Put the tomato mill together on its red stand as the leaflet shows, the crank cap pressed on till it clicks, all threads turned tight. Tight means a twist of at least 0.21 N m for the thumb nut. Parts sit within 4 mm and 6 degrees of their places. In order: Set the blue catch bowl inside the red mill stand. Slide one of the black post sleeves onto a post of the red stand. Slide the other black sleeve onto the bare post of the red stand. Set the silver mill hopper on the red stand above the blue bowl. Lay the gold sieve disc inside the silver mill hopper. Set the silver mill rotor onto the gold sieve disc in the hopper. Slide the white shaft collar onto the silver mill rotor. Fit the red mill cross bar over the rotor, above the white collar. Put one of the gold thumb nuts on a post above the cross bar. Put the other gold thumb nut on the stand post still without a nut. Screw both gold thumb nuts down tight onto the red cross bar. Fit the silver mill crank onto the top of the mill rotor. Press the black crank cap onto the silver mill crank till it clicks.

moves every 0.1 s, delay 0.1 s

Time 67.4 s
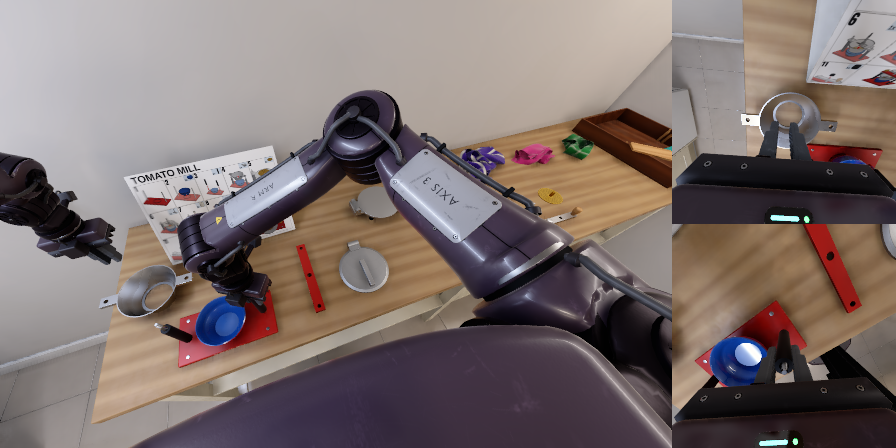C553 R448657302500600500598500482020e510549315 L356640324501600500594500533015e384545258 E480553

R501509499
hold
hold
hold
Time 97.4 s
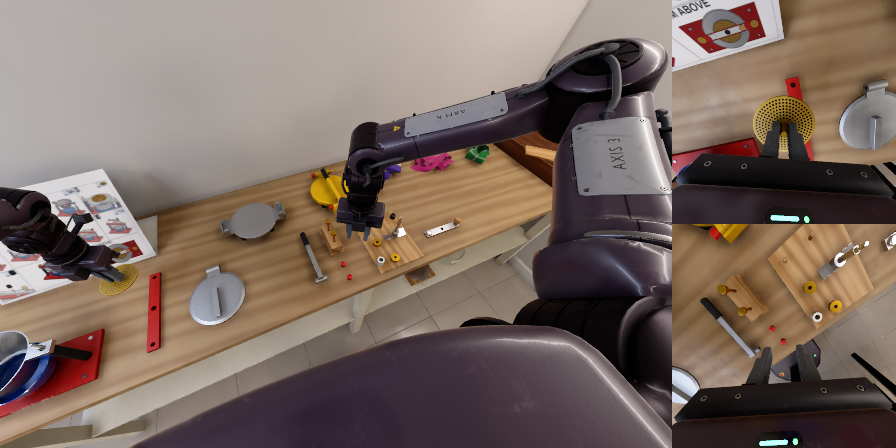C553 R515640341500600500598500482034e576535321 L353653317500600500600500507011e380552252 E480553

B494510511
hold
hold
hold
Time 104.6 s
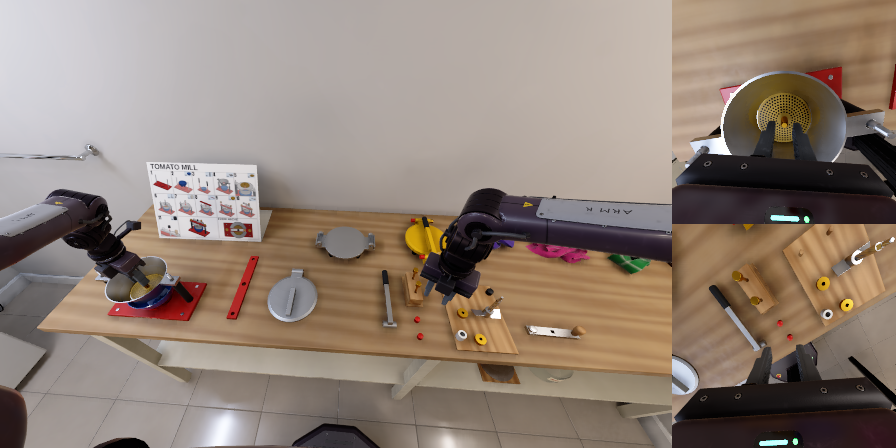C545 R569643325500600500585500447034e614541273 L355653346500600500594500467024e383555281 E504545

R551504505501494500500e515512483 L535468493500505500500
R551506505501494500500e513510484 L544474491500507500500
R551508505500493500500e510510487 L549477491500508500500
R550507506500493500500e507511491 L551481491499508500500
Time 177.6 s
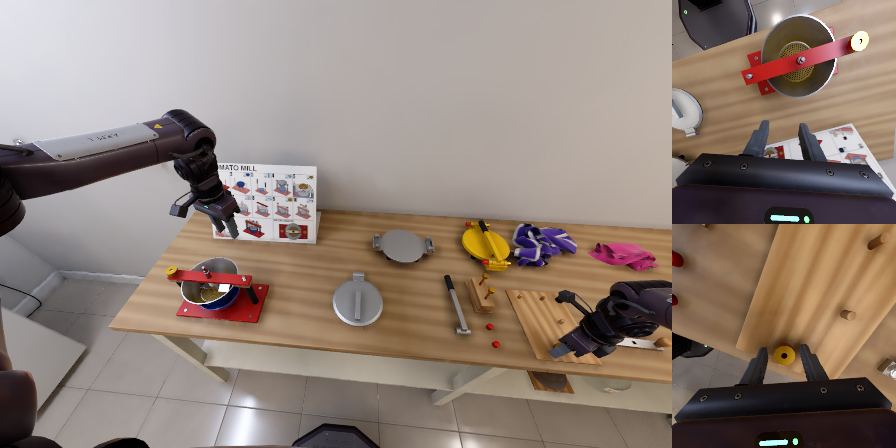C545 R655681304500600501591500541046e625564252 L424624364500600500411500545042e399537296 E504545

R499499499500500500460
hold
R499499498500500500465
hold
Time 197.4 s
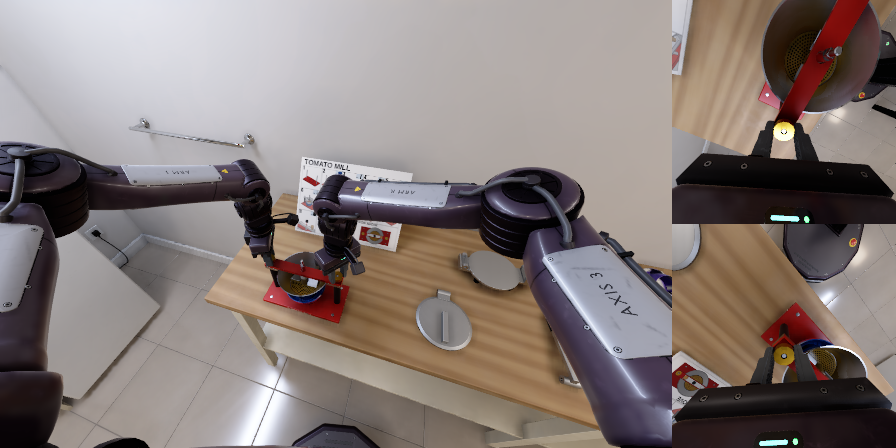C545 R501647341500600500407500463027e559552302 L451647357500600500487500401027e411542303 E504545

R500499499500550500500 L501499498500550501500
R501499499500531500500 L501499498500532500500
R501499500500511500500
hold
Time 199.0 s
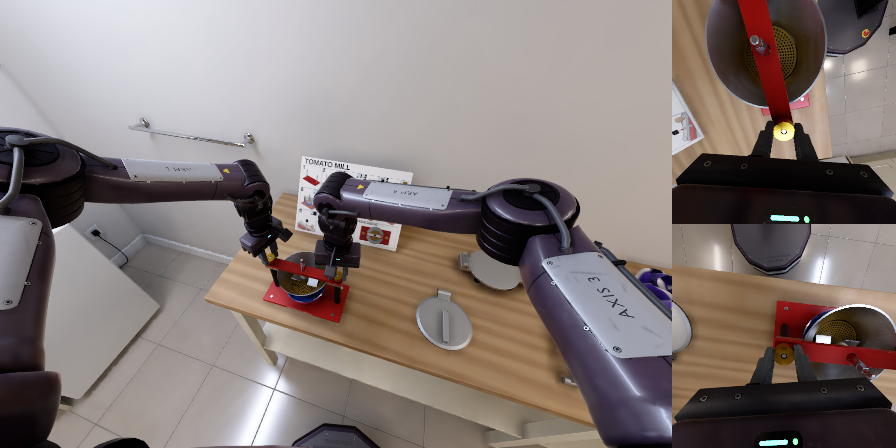C545 R501646341500600499400500508027e560554302 L451646357500600500444500417027e413539303 E504545

R501499499500469500500 L500499499500469500500
R501499498500458500500 L500499499500459500500
R500499498500451500500e494486500 L501499498500452500500
R502500498500448500500 L501499499500449500500
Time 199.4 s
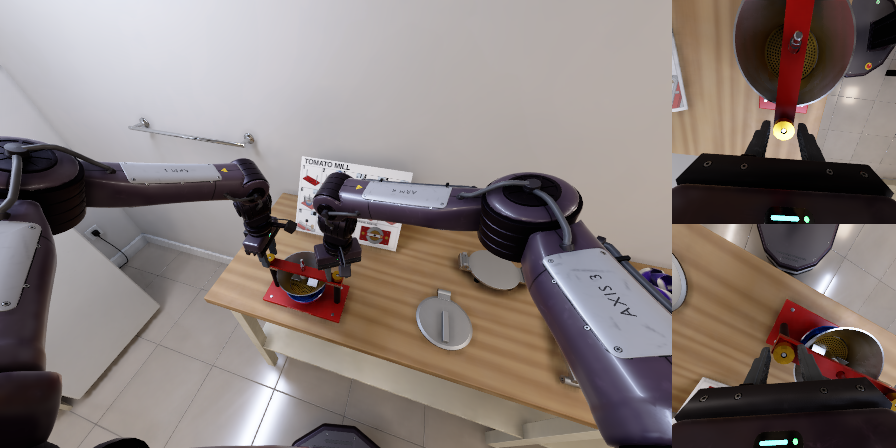C545 R501646341500600500409500458038e558550302 L451646357500600500491500400038e410543303 E504545

R502499498500447500500 L501499498500449500500
R502499498500448500500 L501499499500449501500
R501499499500448500500e489485498 L501499499500449501500
R501500499500447500500 L501499498500449500500
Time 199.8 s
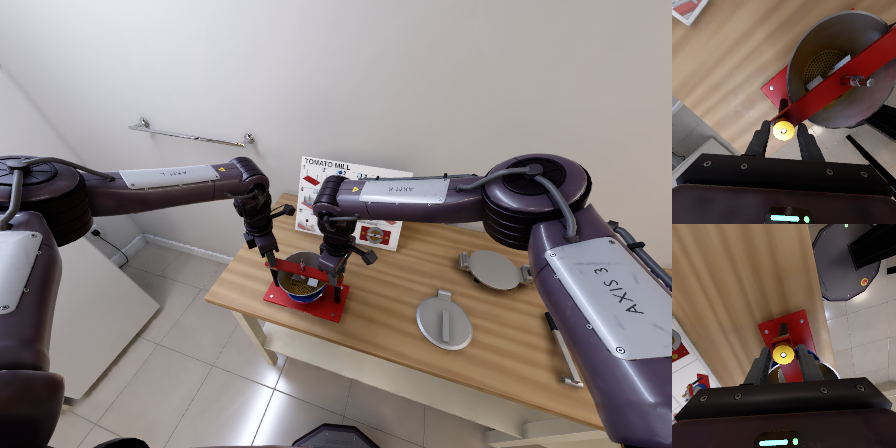C545 R501646341500600500467500406038e556543301 L451646357500600500564500423038e409548303 E504545

R501499499500447500500 L500499498500449500500e500508501
R501499498500448500500 L500499499500449500500
R502499499500448500500 L501499499501449500500e502502501
R502499499500448500500e496499499 L502499498500449500500
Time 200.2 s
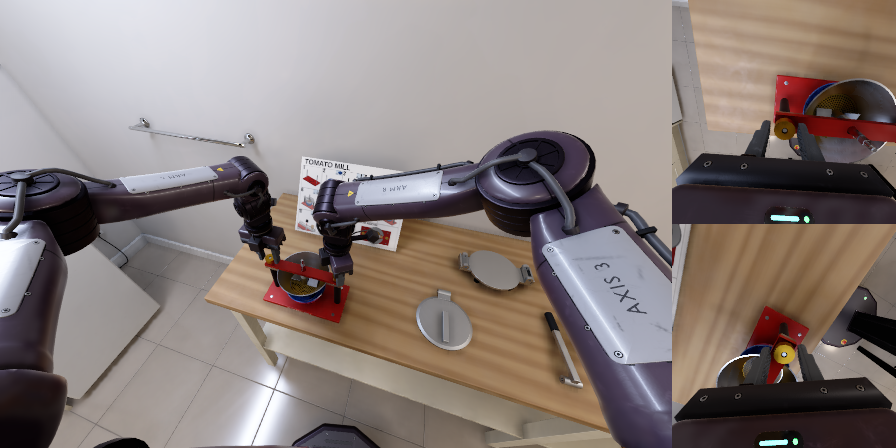C545 R501646341501600500545499411038e552537300 L451647357500600500600500491038e408551303 E504545

R501498499500448500500e499503501 L502498498500449500500e505500501
R501499499500448501500e498502501 L501499499500449500500
R501500499500447500500e498502500 L501499499500449500500e504499502
R501500499500447500500e498502500 L500499498500449500500
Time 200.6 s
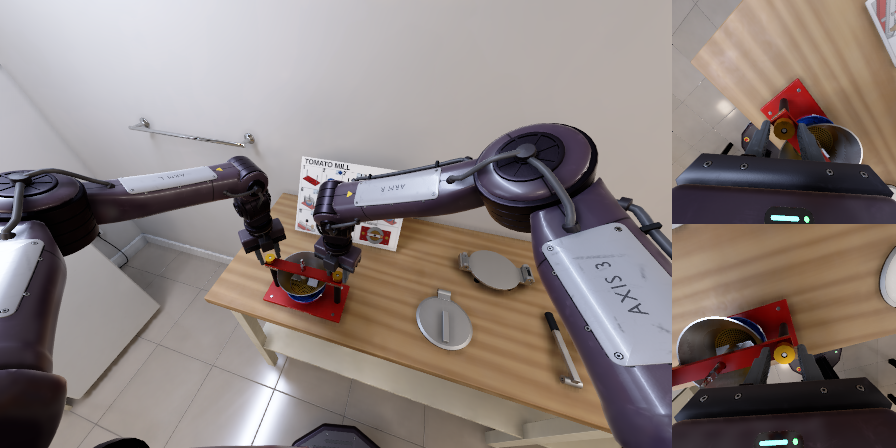C545 R501646342500600500595500470038e552537300 L451646357501600500578500563038e408551302 E504545

R501499499500447500500e497501500 L501498498500449501500e504501502
R501499499500448500500e498501500 L501499498500449500500e504501502
R500499498500448501500e499501500 L501499498500449500500
R501499498500448501500e500504501 L501499498500449500500e504501502
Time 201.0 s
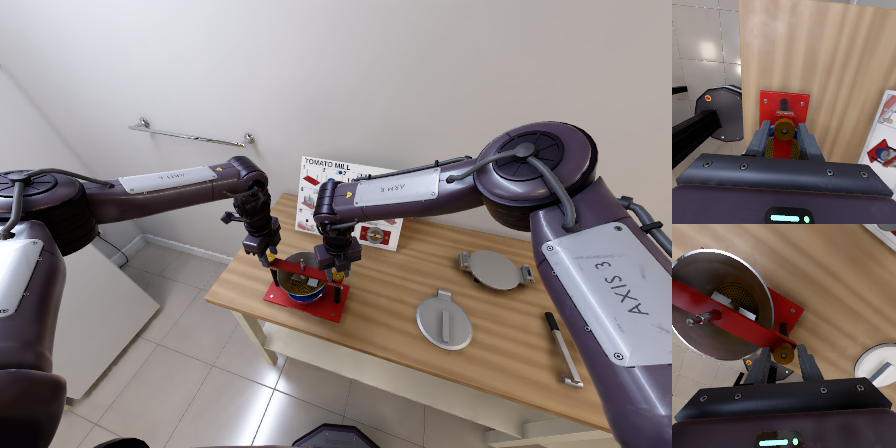C545 R501646342501600500588500548038e552537300 L451646357501600500511500599038e407551302 E504545

R501499499501447500500e500504501 L501499498500449500500e505499503
R501499499500447500500e497502500 L501499499500449500500e505499503
R501500498500448500500e496501500 L501500498500449500500
R501499498500448500500e498502500 L501499498500449500500e503501503
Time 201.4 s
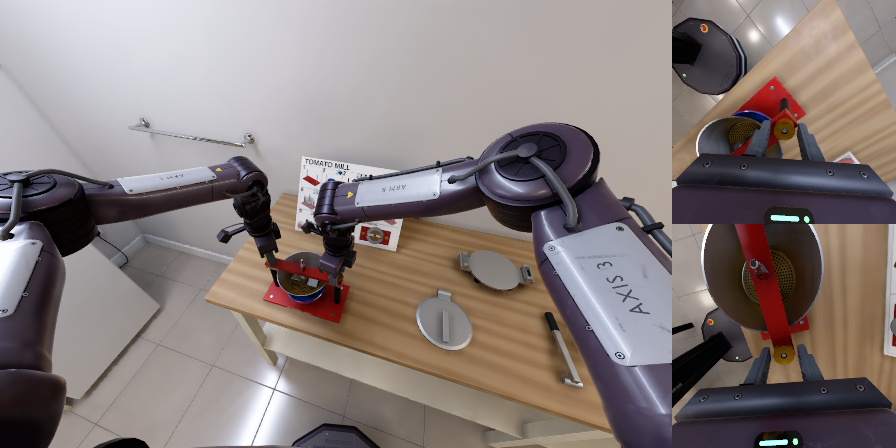C545 R501646342500600500527500596038e552537300 L451646357500600500438500578038e407551302 E504545

R501499498500447500500e499501500 L501499498500449500500
R501499498500447500500e496500500 L501498499500449500500e504501502
R501499499500448500500 L501499499500449500500e503500502
R501500498500448500500 L501499499500449500500
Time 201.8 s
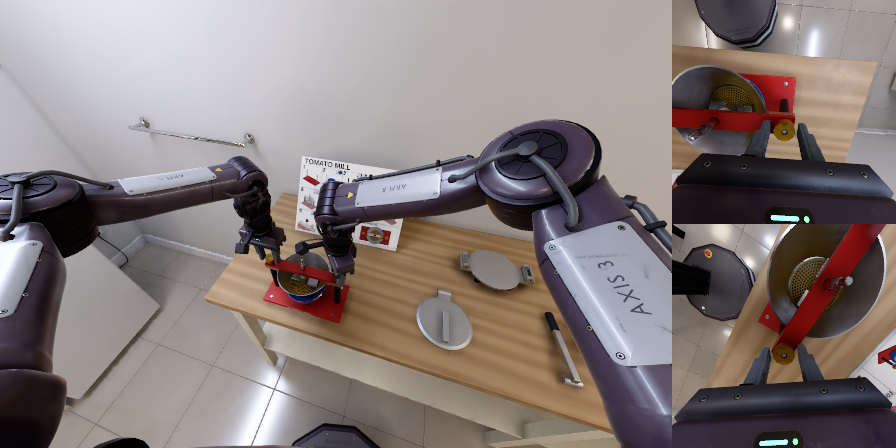C545 R501646341500600500449500586038e551535300 L451646357500600500401500512038e407551302 E504545

R501500498500451500500 L501499498500452500500
R501499498500469500500 L500499498500470500500
R501499498 L501499499500490500500
L501499499
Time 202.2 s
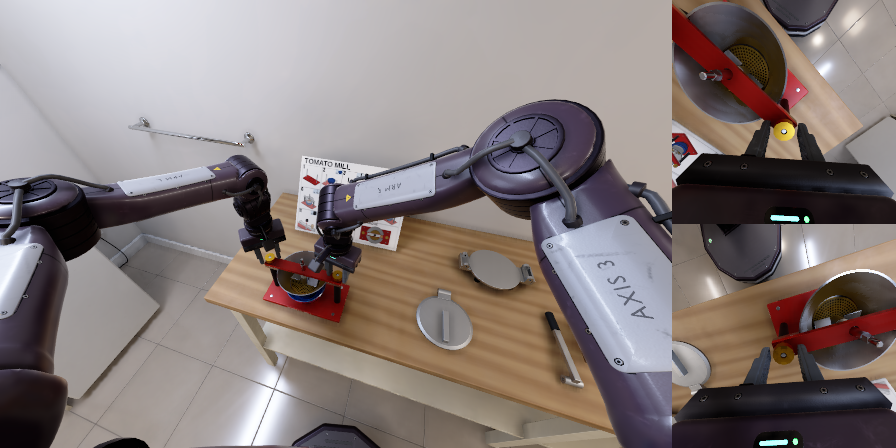C545 R501646341500600500411500545038e548531298 L451646357500600500409500458038e407553302 E504545

hold
hold
hold
R501499499500502500485 L501499498500502500485
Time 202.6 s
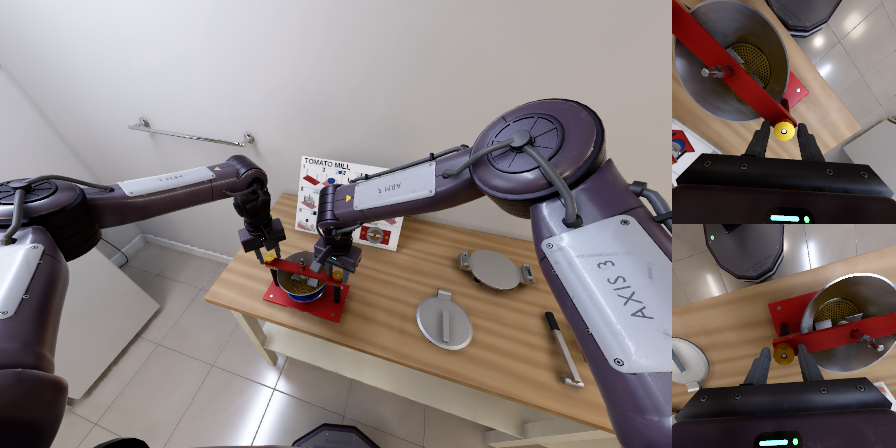C545 R501646341500600500411500545038e548531298 L451646357500600500409500458038e407553302 E504545

R501499499500506500500 L501499498500506500500
R501499499500518501500 L501499499500518500500e505495503
R501499499500531501500 L501499499500531500500
R502500499500542500500 L501499498500541500500
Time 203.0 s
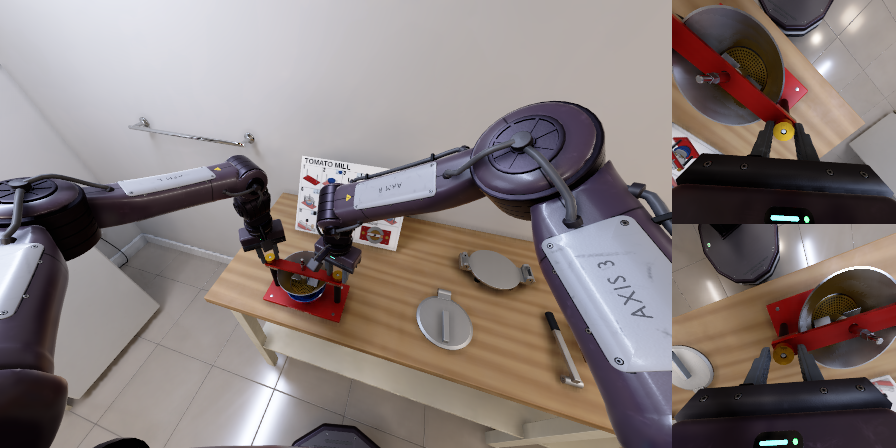C545 R501646342500600500421500562030e550533299 L451646357500600500403500477028e408552302 E504545

R500500499500549500500 L501499498500548500500
R500500499500552500500 L501499498500551500494e507488503
R500500499500552500492 L501499498500551500500
R500500499500552500500 L501499498500551500500
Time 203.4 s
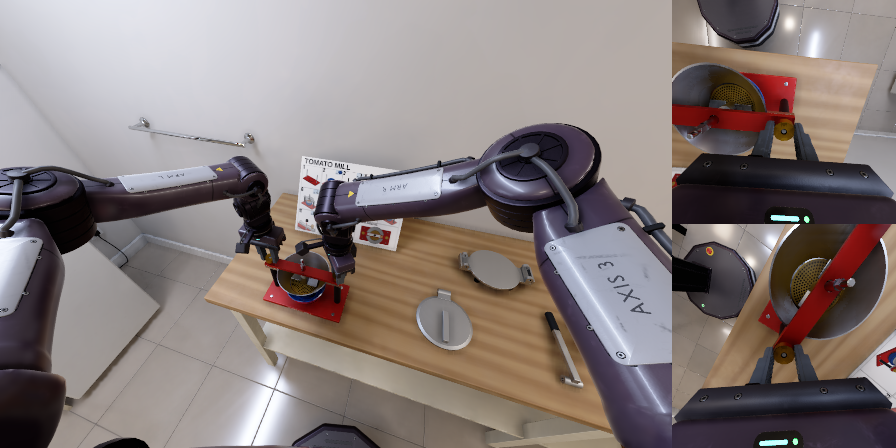C545 R501646342500600500484500599028e554540301 L451646357500600500412500547027e409547303 E504545

R501500499500553500500 L501499498500552500500
R501500499501553500500 L501499498500552500500e508490503
R501500499501553500500 L501499498500551500500
R501500499500552501500 L501499498500551500500e505497502
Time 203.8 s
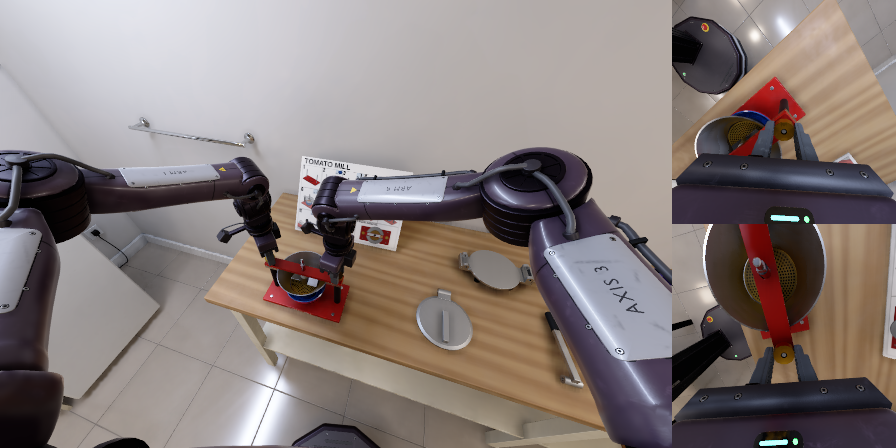C545 R501646341501600500560499580028e557547302 L451647357500600500471500596027e411543303 E504545

R501500499501552501500 L501499498500551500500
R501500499501553500500e499507500 L501499498500551500500e503502502
R501500499500553500500e495499500 L501499498500552500500e500505501
R501500499500552500500e495500500 L501499498500551500500
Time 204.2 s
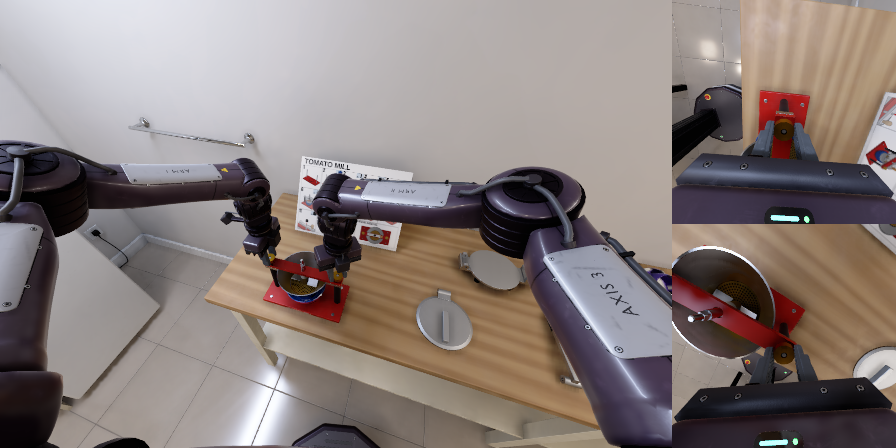C545 R501646341500600500599500513028e558550302 L450647357500600500547500589027e411543303 E504545

R501500498500552500500e497501500 L501499498500551500500e503503502
R501500498500553500500e497503500 L501499498500551500500
R501500498500553500500e497503500 L501499498500551500500e503503502
R501500498500553500500e497502500 L501499498500552500500
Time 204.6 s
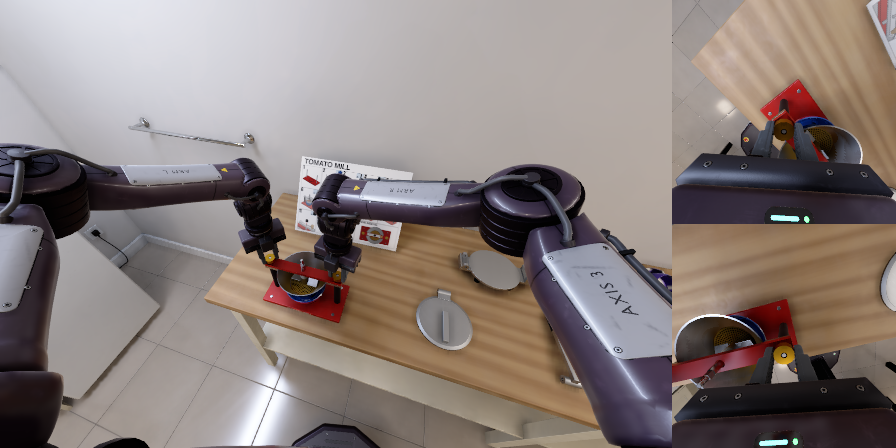C545 R501646341500600500578500438028e558550302 L451646357500600500595500530027e411542303 E504545

R501500498500553500500e497503500 L501499498500552500500e503502502
R501500498500552500500e497502500 L501499498500551500500
R501500498500552500500e496500500 L500499498500551500500e503502502
R501500498500553500500e497502500 L500499498500551500500e502505502
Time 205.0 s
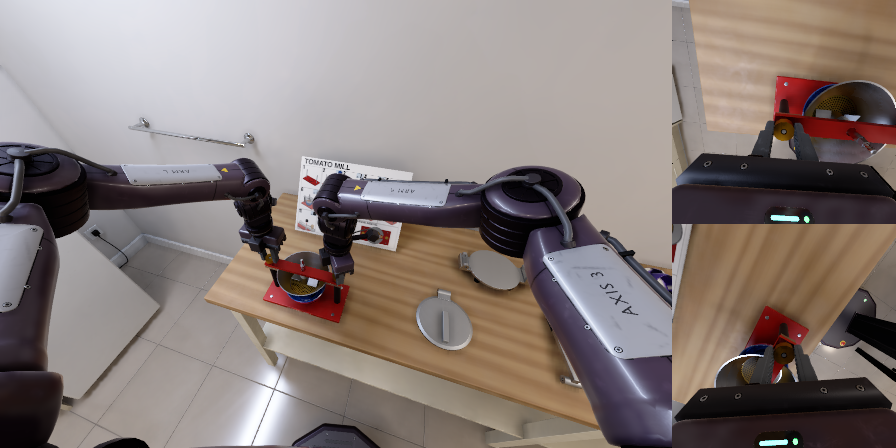C545 R501646341500600500510500400028e558550302 L451646357500600500589500454027e411542303 E504545

R501500498500553500500e496502499 L500499498500551500500
R501500498500553500500e497503500 L500499498500551500500e504501502
R501500498500553500500e497503500 L500499498500551500500e503503502
R500500498500553500500e497502500 L500499498500551500500e502505502
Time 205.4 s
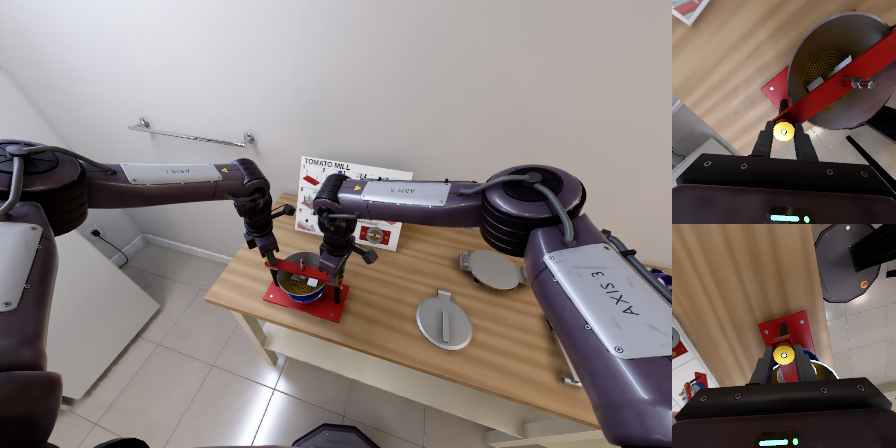C545 R501646341500600500435500424028e558550302 L451646357500600500531500405027e411542303 E504545

R500500498500552500500e499504501 L500499498500552500500
R500500498500552500500 L500499498500552500500
R500500498500549500500 L500499498500548501500
R500500498500531500500 L500499498500530501500
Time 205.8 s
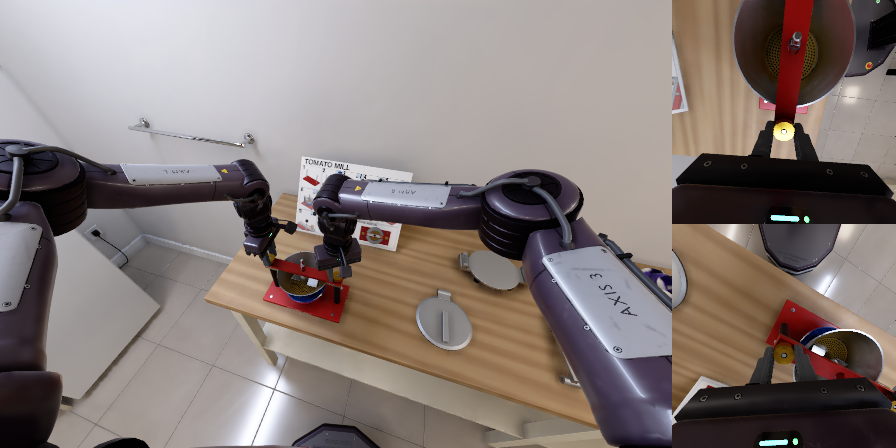C545 R501647341500600500400500493028e559554302 L451647357500600500455500411027e412540303 E504545

hold
hold
hold
R500500498500498501510 L500499498500498500511
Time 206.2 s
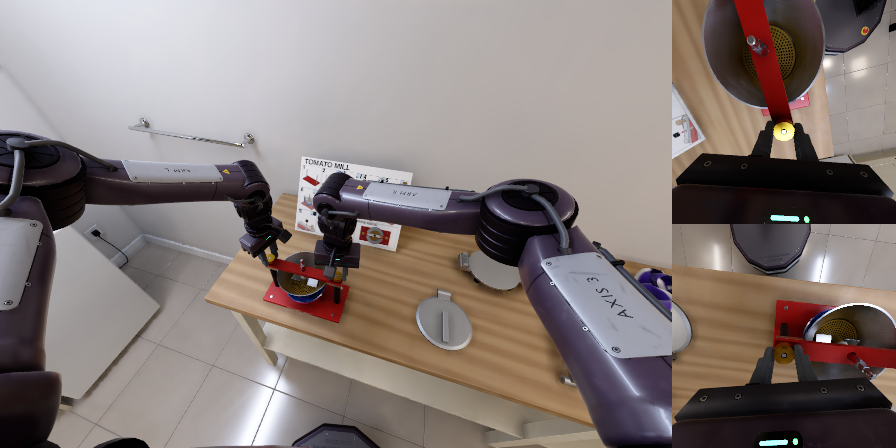C545 R501647341500600500401500511028e559555302 L451647357500600500440500420027e412539303 E504545

R500500498500493501500e498496501 L500499498500493500500
R500500498500481500500 L500499499500481500500
R501500498500469500500 L500499499500469500500
R501500498500458500500 L500499499500459500500
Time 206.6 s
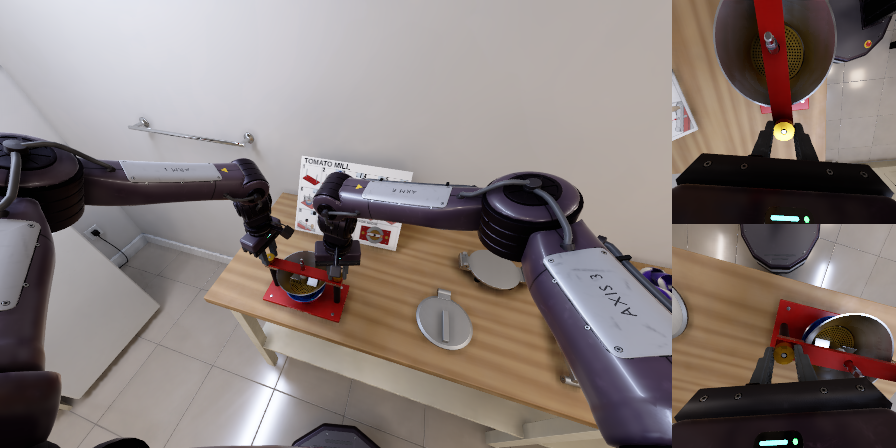C545 R501646341500600499401500484038e559552302 L450646357500600500464500407037e411541303 E504545

R501498499500450500500e493487500 L501499499500452500500
R501499499500447500500 L502499498500449500500
R502499499500447500500 L502499498500449500500
R502500498500447500500e491485498 L501499498500449500500
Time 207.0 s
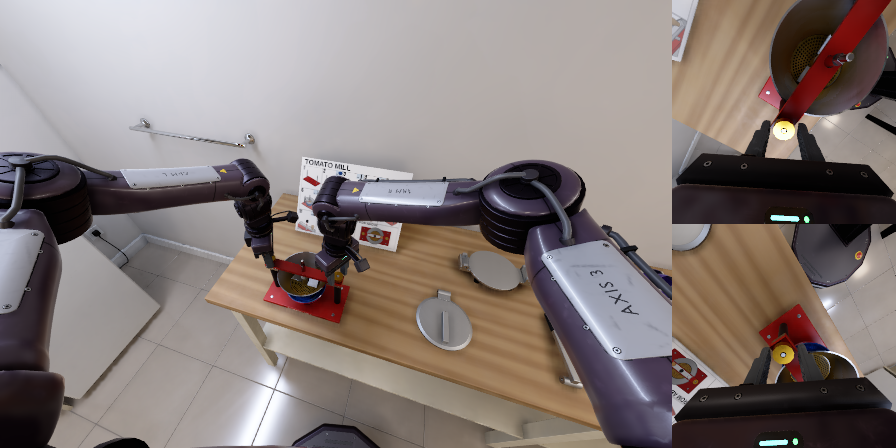C545 R501647341500600499441499419038e556547302 L451647357500600500538500407038e409547303 E504545

R501498499500447501500 L500499499500449500500
R501498499500447500500 L500499499500449500500
R501499499501447500500 L501499499500449501500
R502500499501447500500 L501499498500449501500e504501503
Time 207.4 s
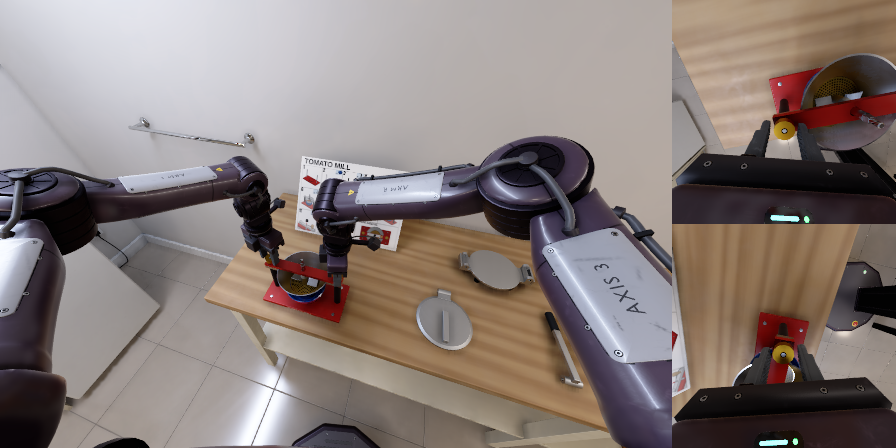C545 R501646341500600500518500402038e553539301 L451646357500600500592500461038e408551303 E504545

R502499499500447500500e493493498 L502499498500449500500
R501499499500447500500e496501499 L502499499500449500500e504501503
R501500498500447500500e499505500 L500500498500449500500e504500503
R501498500500447500500e499504501 L501497499501449500500e503498502
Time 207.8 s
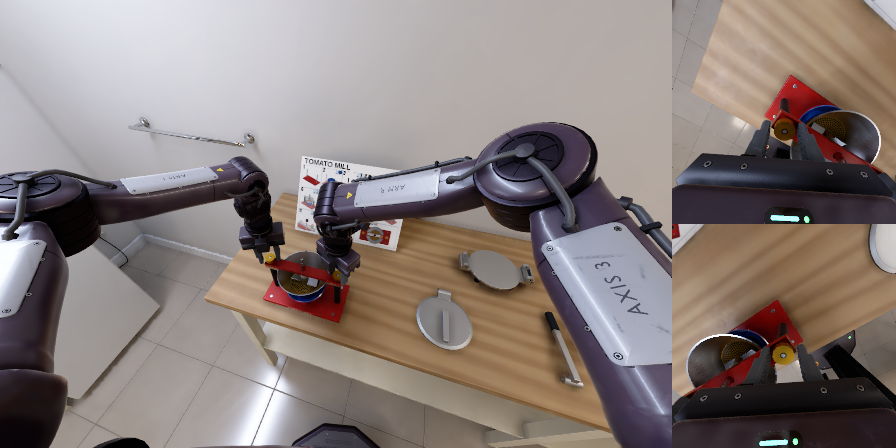C545 R501646342501600500584500445038e552537300 L451646357500600500593500537038e408550303 E504545

R501499499500448500500e499504501 L501499498500449500500e503501502
R501499499500447500500e497501500 L501499498500449500500
R501500498500447500500e497501500 L501499498500449500500e504501502
R501500498500447500500e498501500 L500499498500449500500
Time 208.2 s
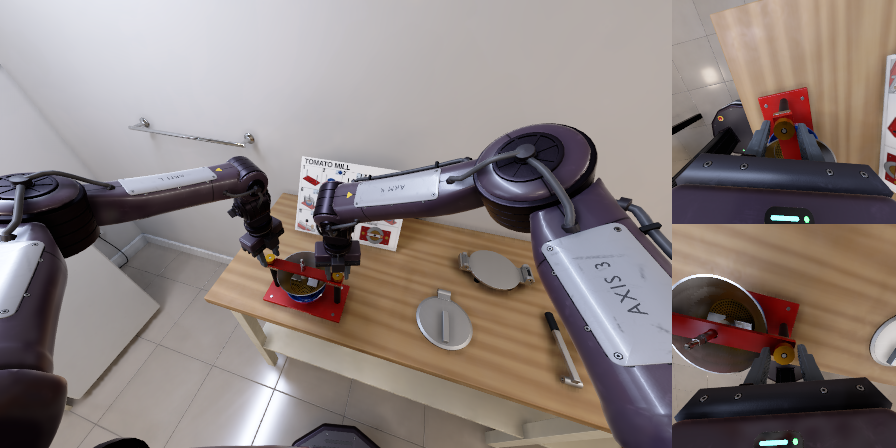C545 R501646342501600500597499523038e552537300 L451647357500600500540500591038e407551302 E504545

R501499499500447500500e498502500 L501499499500449500500e504500503
R501499499500447500500e497501500 L501500498500449500500
R500499499500447501500e498503501 L501498499500449500500e504499501
R500499498500447500500e499504501 L501499498500448500500
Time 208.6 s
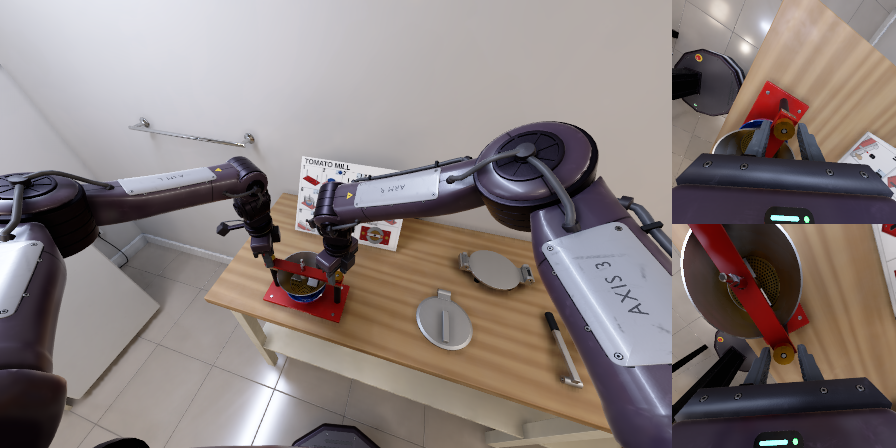C545 R501646342500600500551500586038e552537300 L451647357501600500465500594038e407551302 E504545

R501499498500447500500e499504501 L502499498500449500500e505501502
R501499498500447500500e498502500 L501500498500449500500e505501503
R502500498500447500500e497501500 L501499499500449500500
R501499499500447500500e496500500 L501498499500449500500e504501502
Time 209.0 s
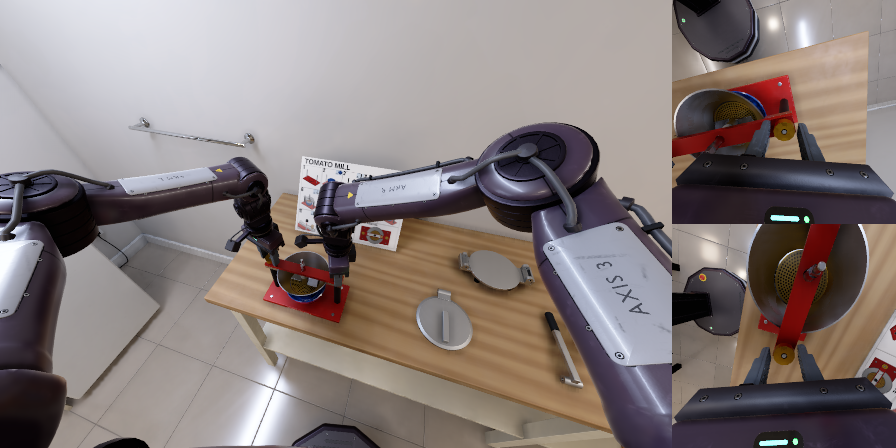C545 R501646341500600500473500596038e552537300 L451647357500600500409500542038e407552302 E504545

R501499499500447500500 L500499498500448500500
R501499498500447500500 L501499498500448500500
R501499498500450500500 L500500498500452500500e502507502
R501499498500469500500 L501499499500471500500
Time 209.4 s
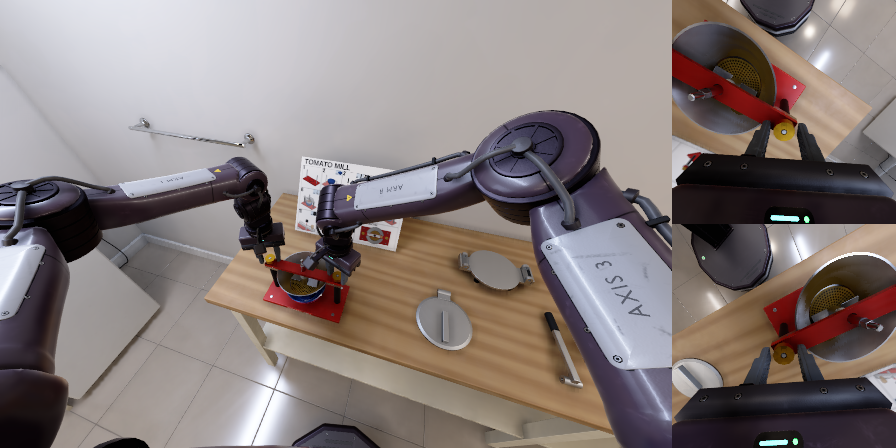C545 R501647341500600500412500548038e548533299 L451647357500600500406500467038e407554302 E504545

L501498499500490500500
hold
hold
R501499499500500500500
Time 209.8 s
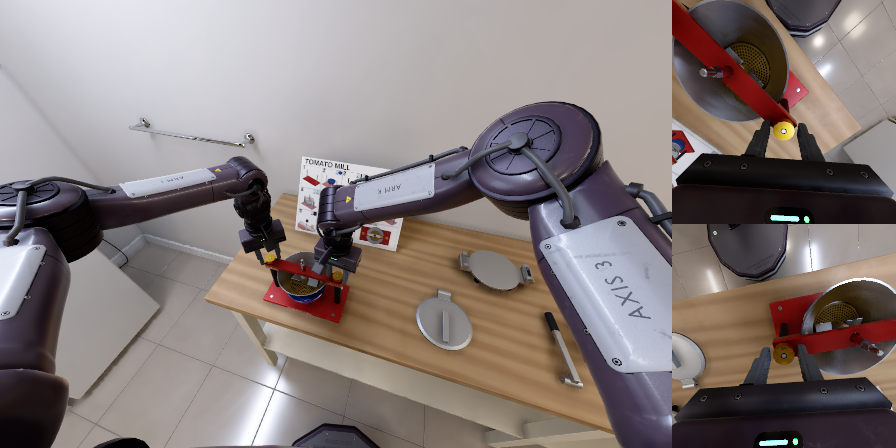C545 R501647341500600500409500540038e548532298 L451647357500600500409500458038e407554302 E504545

L501499498
hold
L502499498
hold
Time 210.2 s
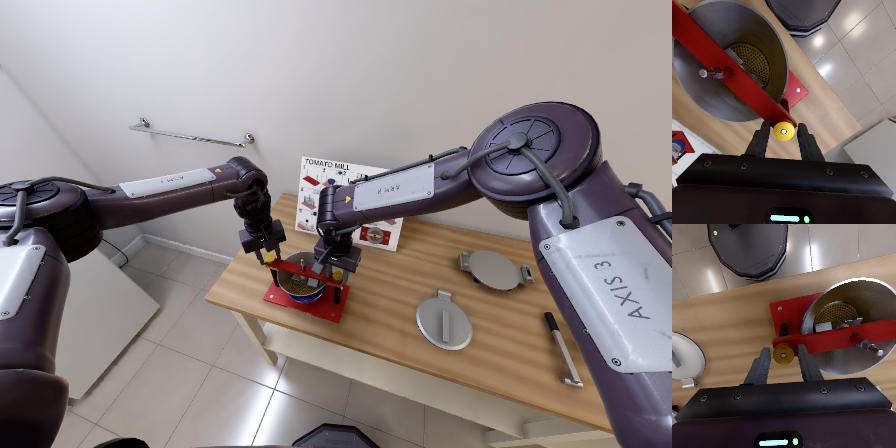C545 R501647341500600500408500540038e548532298 L451647357500600500409500459038e407554302 E504545

hold
hold
R501500498500502500485 L500499498500503500485
R501500498500507500500 L500499498500507500500
